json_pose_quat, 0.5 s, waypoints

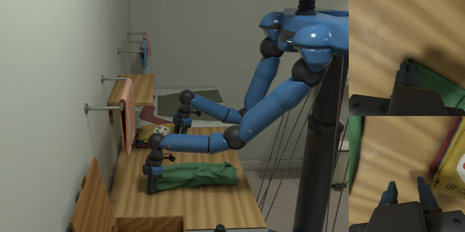R 517 -236 101, 17 -6 -98, 55 -82 14, 40. L 656 113 24, 13 3 -99, 35 -94 2, 4. Base. Camera 602 1425 901, -3 -92 -38, -100 4 -1
{"right": {"position": [0.517, -0.236, 0.101], "rotation": [0.052, 0.952, 0.293, 0.072], "gripper": 0.040}, "left": {"position": [0.656, 0.113, 0.024], "rotation": [0.003, -0.981, -0.179, -0.067], "gripper": 0.004}, "base": [0.000, 0.000, 0.000]}

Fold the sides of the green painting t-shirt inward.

{"right": {"rotation": [0.052, 0.952, 0.292, 0.072]}, "left": {"position": [0.664, 0.101, 0.040], "rotation": [0.065, -0.987, -0.116, -0.095], "gripper": 0.001}}
